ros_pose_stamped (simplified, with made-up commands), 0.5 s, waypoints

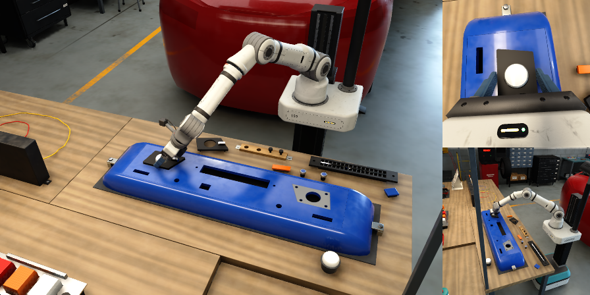R 664 -442 92, 1 -61 -79, -100 -1 -1, 79. Base. Camera 1667 212 1060, -73 -30 -62, -36 93 -2
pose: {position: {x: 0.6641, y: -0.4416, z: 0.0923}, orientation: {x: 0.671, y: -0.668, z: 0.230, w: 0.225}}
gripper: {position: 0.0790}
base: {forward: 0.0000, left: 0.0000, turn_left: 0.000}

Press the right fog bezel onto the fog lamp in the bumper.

pose: {position: {x: 0.6642, y: -0.4416, z: 0.0789}, orientation: {x: 0.669, y: -0.671, z: 0.225, w: 0.225}}
gripper: {position: 0.0660}
